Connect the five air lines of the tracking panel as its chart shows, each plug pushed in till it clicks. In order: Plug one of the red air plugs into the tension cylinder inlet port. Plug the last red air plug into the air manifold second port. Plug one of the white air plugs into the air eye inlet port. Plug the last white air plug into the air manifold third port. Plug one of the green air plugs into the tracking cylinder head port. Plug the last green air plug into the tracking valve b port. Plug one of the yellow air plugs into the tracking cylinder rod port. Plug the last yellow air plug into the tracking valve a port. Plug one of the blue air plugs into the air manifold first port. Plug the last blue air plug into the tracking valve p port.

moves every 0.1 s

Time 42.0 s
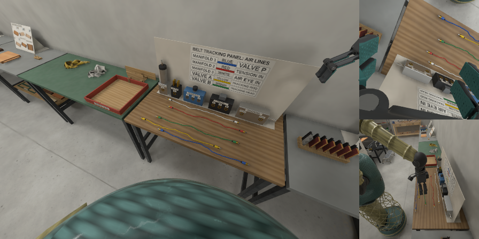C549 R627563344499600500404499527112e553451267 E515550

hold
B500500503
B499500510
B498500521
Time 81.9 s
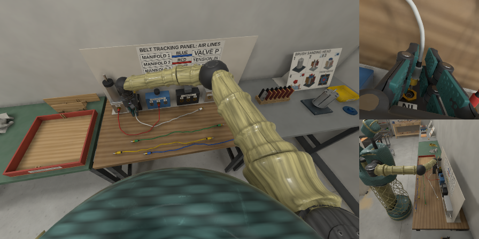C553 R421676400500600500401500485014e531581369 E497553

R498500505
R499500505
R499500505
R499500506
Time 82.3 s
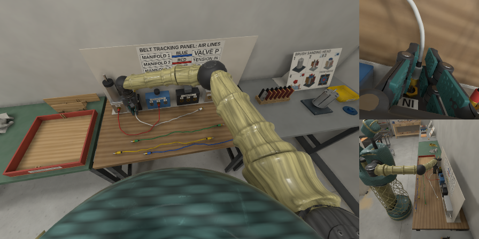C553 R420676403500600500401500485014e529581368 E497553

R499500505e499503499
R499499505e500503499
R499500505e499501499
R499500506501500500500e496502500
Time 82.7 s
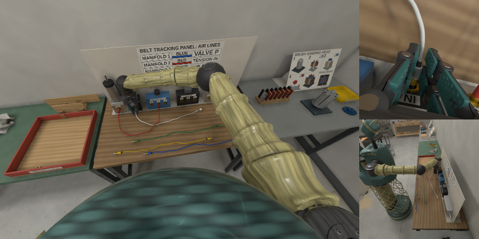C553 R420677405500600499401500485014e528583368 E497553

R499500507
R498500508
R498500509
R499500509
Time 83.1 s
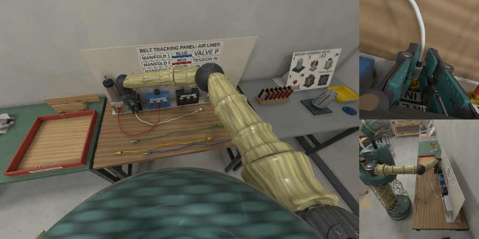C553 R419677407500600499401500485014e527583368 E497553

R499500508
hold
hold
hold
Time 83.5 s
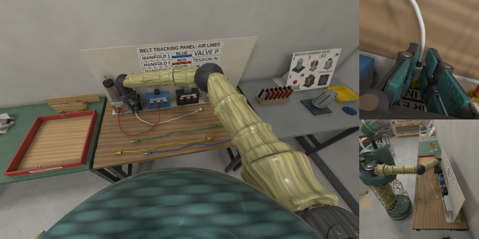C553 R419677408500600499401500485014e527583368 E497553

hold
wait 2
R499500505
R500500502
R500500499
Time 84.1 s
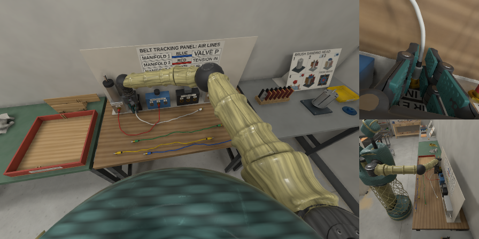C553 R420677407500600499401500485014e527583368 E497553

R500500498
hold
hold
R500500499500500500515
R500499500500500500513
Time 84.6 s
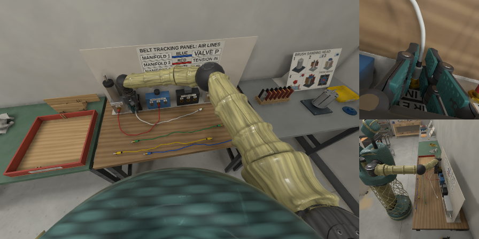C553 R420677407500600500401500485014e528583368 E497553

hold
R500497499500501500500
R501491491500503500500
R506484484500506500507e514489503
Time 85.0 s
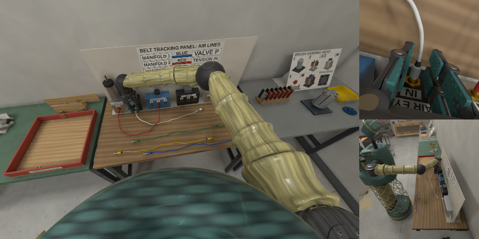C553 R420675405500600500401500487027e529581368 E497553

R519481483500511500500e526487505
R533483488500515500500e539485505
R544491497499517500500e545488505
R550498505499518500515e546491503
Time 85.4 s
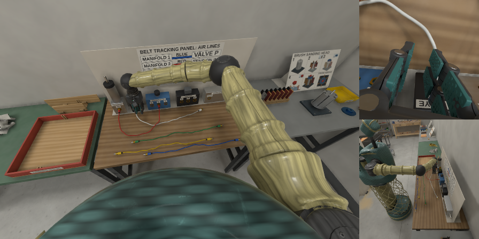C553 R432669401500600501400500507027e543576370 E497553

R552503508499518500500e548497501
R553500509499518500500e548494499
R553503508499518500500e545496498
R552501509500519500508e545495496
